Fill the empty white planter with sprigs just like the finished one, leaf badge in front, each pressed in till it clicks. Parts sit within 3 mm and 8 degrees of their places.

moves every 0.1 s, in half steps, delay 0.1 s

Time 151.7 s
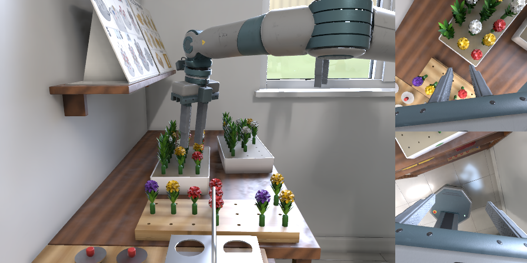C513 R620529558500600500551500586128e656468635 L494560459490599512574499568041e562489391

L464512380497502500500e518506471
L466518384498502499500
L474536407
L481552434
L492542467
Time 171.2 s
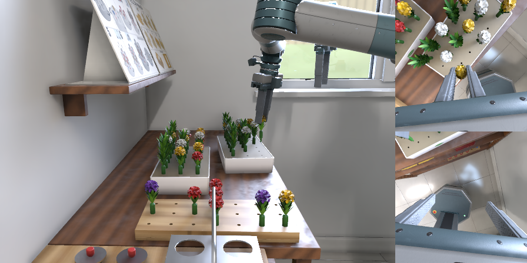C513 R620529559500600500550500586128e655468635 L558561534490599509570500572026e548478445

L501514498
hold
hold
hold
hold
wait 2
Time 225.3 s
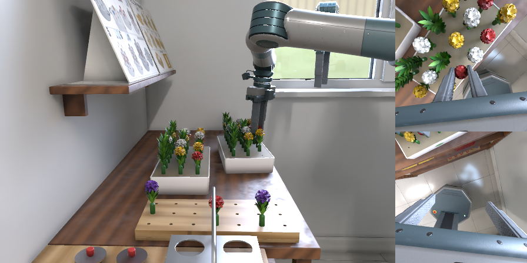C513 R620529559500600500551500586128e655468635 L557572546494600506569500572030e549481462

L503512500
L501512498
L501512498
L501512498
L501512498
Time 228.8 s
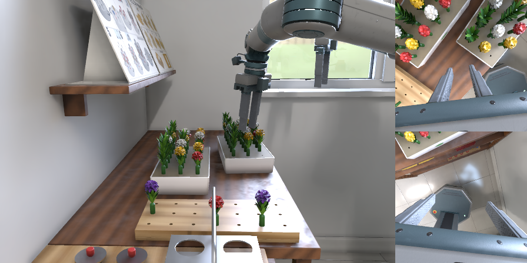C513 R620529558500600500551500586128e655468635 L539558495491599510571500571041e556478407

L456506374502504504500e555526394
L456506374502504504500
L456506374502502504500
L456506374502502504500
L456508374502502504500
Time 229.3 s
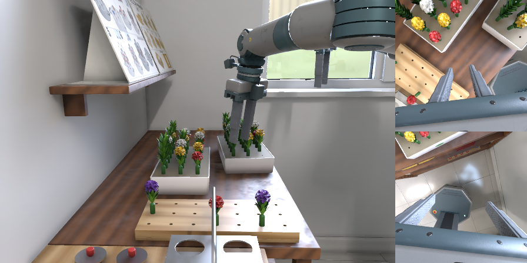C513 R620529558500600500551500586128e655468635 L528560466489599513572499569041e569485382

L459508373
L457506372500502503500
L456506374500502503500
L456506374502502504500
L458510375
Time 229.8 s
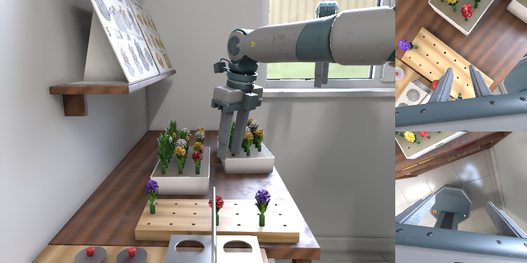C513 R620529558500600500551500586128e656468635 L518562438487598515574499568041e583493366

L458514378
L468532402
L477548429499500502500
L489542465
hold
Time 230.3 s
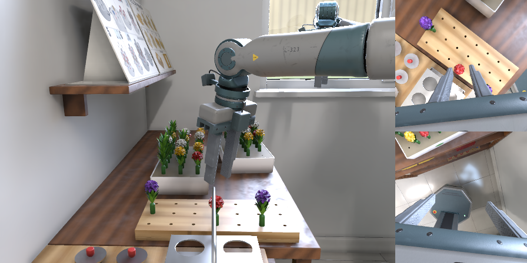C513 R620529558500600500551500586128e656468635 L510569415487598516574499567041e591497359

hold
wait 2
L503498500
hold
L504498501
hold
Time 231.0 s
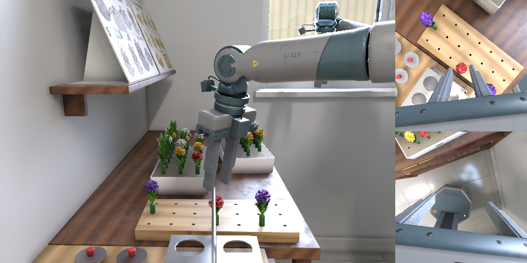C513 R620529558500600500551500586128e656468635 L510570414486598515574500567041e592498359

hold
hold
L500536503
L498570503
L499576502
L502554501
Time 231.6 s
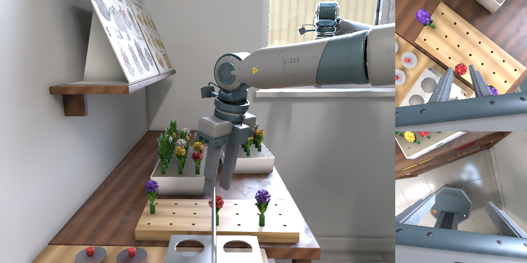C513 R620529558500600500551500586128e656468635 L510576415486598515574500567041e591498360

L503524502
L503508502
hold
L503498500500500500481
hold
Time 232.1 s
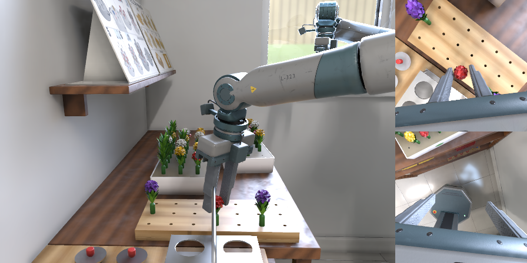C513 R620529558500600500550500586128e656468635 L509583415486598515574500567041e590499361

hold
hold
hold
hold
hold
hold
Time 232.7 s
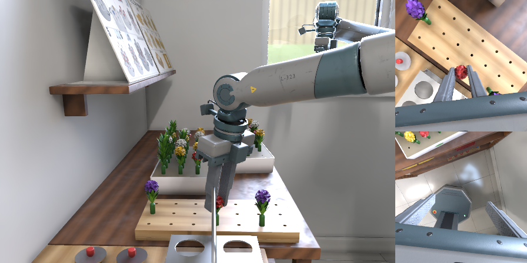C513 R620529558500600500551500586128e656468635 L509583415486598515574500567029e590499361

hold
hold
L502472501500500500495
L504446505
L514428528
L527428554
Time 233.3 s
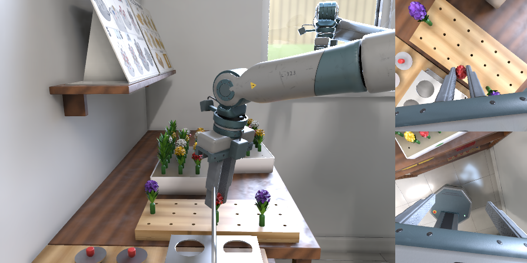C513 R620529558500600500551500586128e656468635 L509580415486598515574500567025e590498360

L540444584
L551464604500498500500
L555476614
L557480618
L559480620501498498500
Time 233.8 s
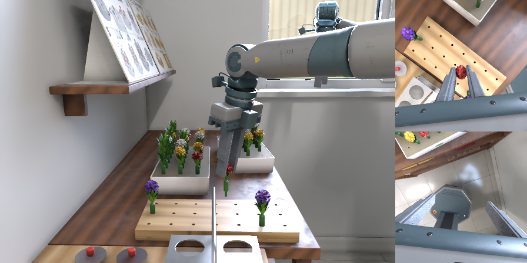C513 R620529558500600500551500586128e656468635 L518569433485598515573501568025e587497362

L559480620e449480547
L559480620501498498500e444478553
L557480618502498501500e440474565
L557482618500498500500e438476568
L557478618e436474577
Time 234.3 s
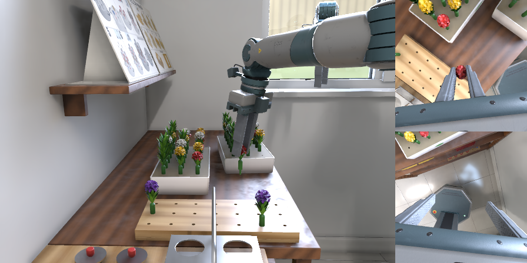C513 R620529558500600500550500586128e655468635 L530565459486598515572500569025e576493373

L557478618501498498500e436472584
L557480618e436474594
L557480618501496498500e437476603
L559480620e440472612
L559480620502498501500e446474619
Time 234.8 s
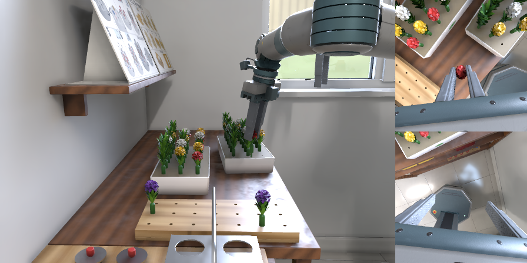C513 R620529558500600500550500586128e655468635 L542561486485598514571500571025e562487392

L559480620502498501500e452472621
L557482618e458474625
L556490613
L546518590
L533546564
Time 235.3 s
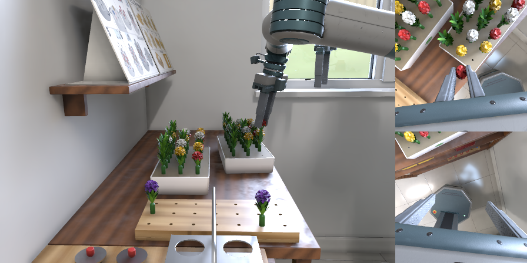C513 R620529558500600500550500586128e655468635 L554558512485598514569500572025e551480419

L518558533
L509554511
L502532501
L501514498
hold
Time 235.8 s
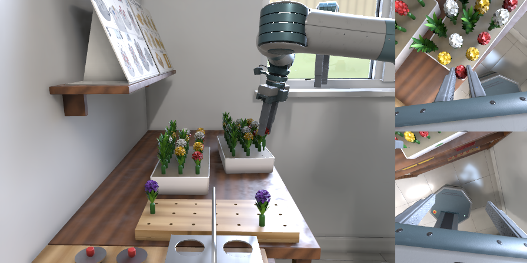C513 R620529558500600500550500586128e655468635 L558568521485598515569500572027e548486430

hold
hold
hold
L500502500
L500506500
L498510499
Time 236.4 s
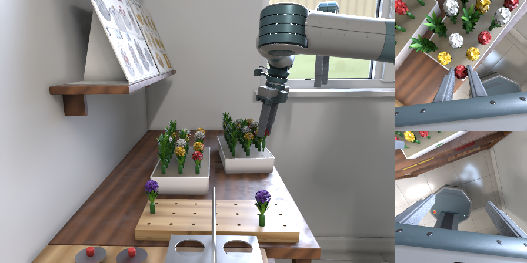C513 R620529558500600500551500586128e655468635 L558569520485598515570500572030e548486430

L498512499
L500512500
L503512500
L503512500
L503512500
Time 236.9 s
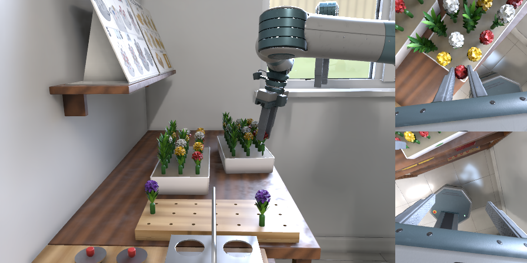C513 R620529558500600500551500586128e655468635 L557572520485598515570500572030e548488430

L502512501
L503512500
L503512500
L503512500e499502504
L503512500
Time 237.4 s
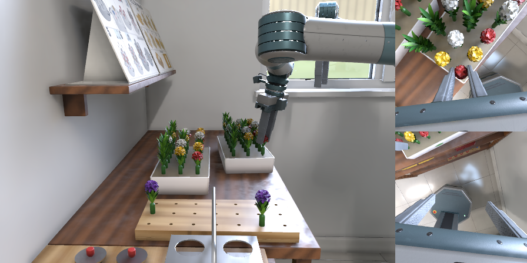C513 R620529558500600500551500586128e655468635 L557575520485598515570500572030e548490430

L503512500
L503514500
L503518500
L501524498
L501528498
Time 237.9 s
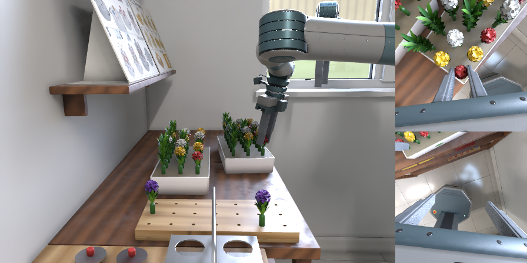C513 R620529558500600500550500586128e655468635 L557576521484598515570500572030e548490431

L504532498
L500500500500500500500
L501496498498500499500
hold
hold
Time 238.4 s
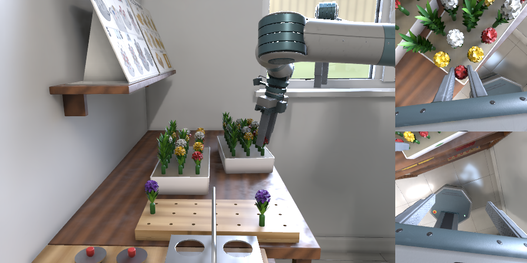C513 R620529559500600500551500586128e655468635 L557577521484598515570500572030e548491430

hold
hold
L504494498498500499511
L504492498
L504492498
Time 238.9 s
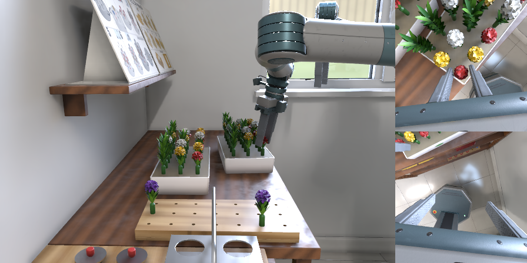C513 R620529558500600500551500586128e656468635 L557576520485598515570500572041e548491430

L503490500
L503474500
L503450500
L503424500
L503402500e508446493
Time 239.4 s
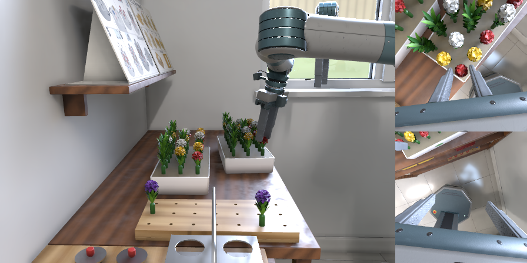C513 R620529558500600500550500586128e655468635 L557570520485598514570500572041e548488430

L503386500e510436493
L506378499500500500529e513432492
L520380497e515434493
L540388492e517434497
L573414484
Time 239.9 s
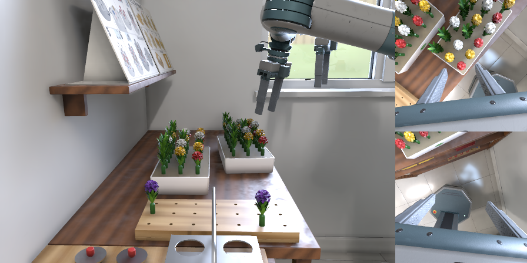C513 R620529558500600500551500586128e655468635 L559545520485598515570500572070e551475428

L597440479
L601468477
L586484481
L555496488
hold
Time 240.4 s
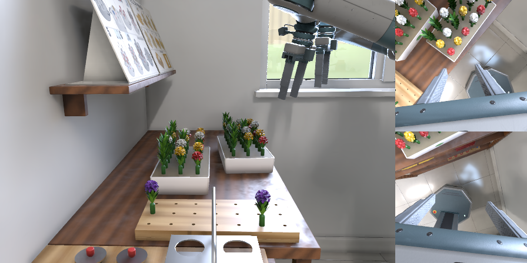C513 R620529558500600500551500586128e655468635 L578535516484598515570500572070e553464429

L510500497
hold
hold
hold
L502498501
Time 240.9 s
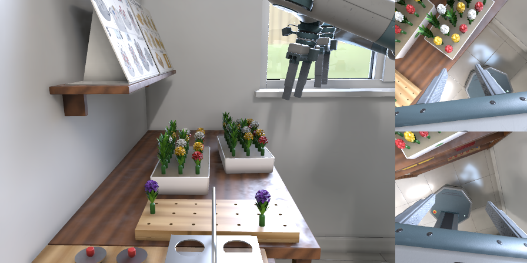C513 R620529558500600500551500586128e655468635 L579535515485598515570500572070e553464429

hold
hold
hold
hold
hold
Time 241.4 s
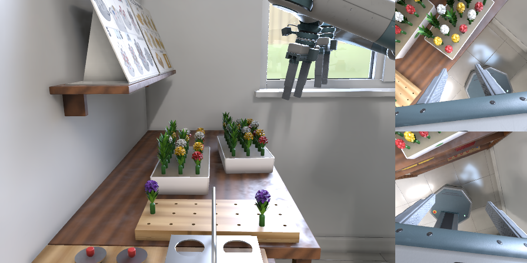C513 R620529558500600500551500586128e655468635 L579535516485598515570500572070e553464429

done
